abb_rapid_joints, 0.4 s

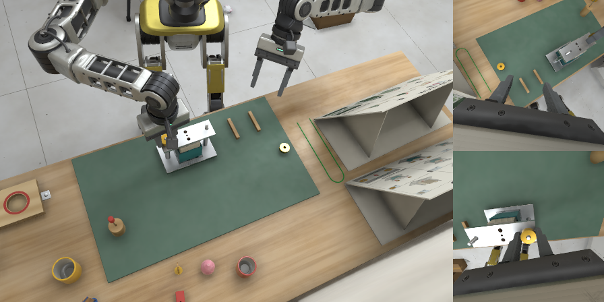R joints 93 22 -81 81 -88 100 36, 493 -80 123, -1 0 -100, 40 -92 -1, 29. L joints 104 67 -79 132 -90 80 42, 394 187 190, 46 -23 -86, -43 -90 1, 62. Torso joints 325. Base. Camera 949 -64 959, -44 14 -89, 12 99 10
T_ROB_R: MoveAbsJ [93.3,21.8,-81.1,80.7,-88.2,100.5,35.7], vmax, fine, tool0;
T_ROB_R: g_MoveTo 28.9;
T_ROB_L: MoveAbsJ [103.8,66.8,-79.0,132.5,-89.9,80.0,42.5], vmax, fine, tool0;
T_ROB_L: g_MoveTo 61.9;
Set_torso [325.3];
Set_base [0.0,0.0,0.0];

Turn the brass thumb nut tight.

T_ROB_R: MoveAbsJ [95.4,21.9,-83.7,80.3,-86.0,99.0,86.9], vmax, fine, tool0;
T_ROB_R: g_MoveTo 0.0;
T_ROB_L: MoveAbsJ [104.1,66.6,-78.7,132.1,-89.4,80.4,42.4], vmax, fine, tool0;
Set_torso [322.2];
